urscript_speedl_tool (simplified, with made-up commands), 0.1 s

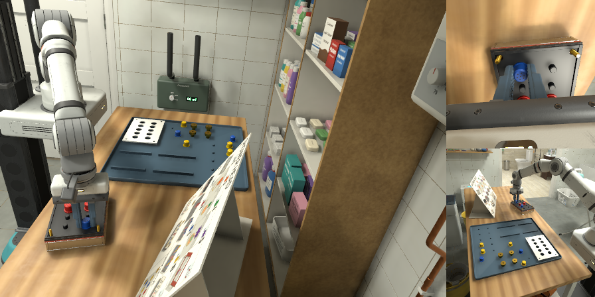R -265 558 573, 0 100 -1, -97 0 -24, 19. Base. Camera 614, 5 50 86, 99 -10 0

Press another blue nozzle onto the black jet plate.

speedl(in_tool([0.000, 0.005, 0.000, 0.01, 0.03, 0.04]), a=5)
rq_move(233)
set_base([0.000, 0.000, 0.00])
